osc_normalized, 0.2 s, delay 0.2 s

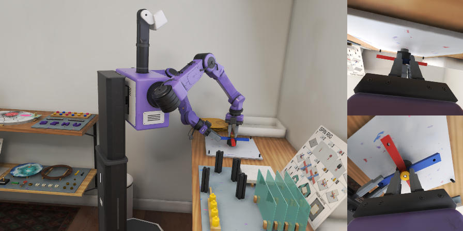R 567 -114 82, 0 1 -100, 66 -75 0, 25. L 496 -72 57, 73 -44 -53, 52 86 0, 19. Base. Camera -494 -1383 666, 45 85 -29, 89 -45 5

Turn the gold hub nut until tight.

[0.000, 0.000, 0.000, 0.000, 0.000, 0.000, 0.15, 0.000, 0.000, 0.000, 0.000, 0.000, 0.000, 1.00, 0.000, 0.000, 0.000]
